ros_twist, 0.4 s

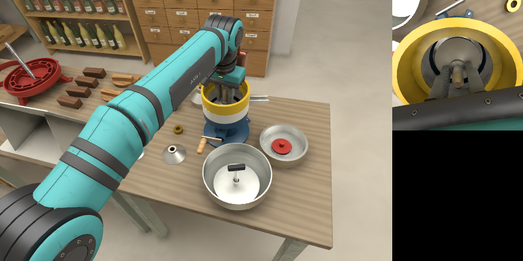R 835 -269 172, 0 0 -100, 33 95 0, 28. Camera 274 -343 721, 60 20 -78, 18 -98 -12

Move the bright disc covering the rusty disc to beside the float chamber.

twist: {linear: {x: 0.002, y: 0.000, z: 0.116}, angular: {x: 0.00, y: 0.00, z: 0.00}}
gripper: {position: 0.000}
